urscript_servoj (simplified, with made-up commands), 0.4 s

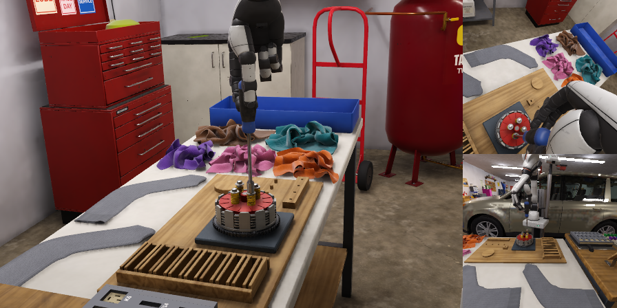R joints -18 12 81 -44 94 38, 606 153 302, -23 25 -94, 66 -67 -33, 25, tips 21 43 176, 34 89 178, 9 90 177, -14 61 80, -31 60 72. Torso joints 453. Base. Camera 11 933 506, 61 -74 -30, -78 -63 -4
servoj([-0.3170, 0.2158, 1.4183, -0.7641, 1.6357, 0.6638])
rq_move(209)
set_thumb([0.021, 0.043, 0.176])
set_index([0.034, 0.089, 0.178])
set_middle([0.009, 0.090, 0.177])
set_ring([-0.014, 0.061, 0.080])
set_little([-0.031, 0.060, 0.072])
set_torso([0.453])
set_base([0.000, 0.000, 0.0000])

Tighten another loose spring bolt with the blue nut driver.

servoj([-0.3540, 0.3252, 1.2730, -0.9746, 2.0623, 1.2901])
rq_move(237)
set_thumb([0.023, 0.061, 0.172])
set_index([0.032, 0.079, 0.175])
set_middle([0.008, 0.082, 0.175])
set_ring([-0.015, 0.061, 0.080])
set_little([-0.031, 0.059, 0.072])
